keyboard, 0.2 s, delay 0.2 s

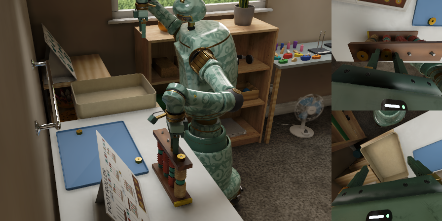R -119 522 1848, -1 100 0, 16 0 -99, 110. L 38 735 1091, 0 100 0, -13 0 99, 38. Base. Camera 933, 0 47 88, 100 -1 0

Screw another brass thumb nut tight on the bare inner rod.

L> r12 q1
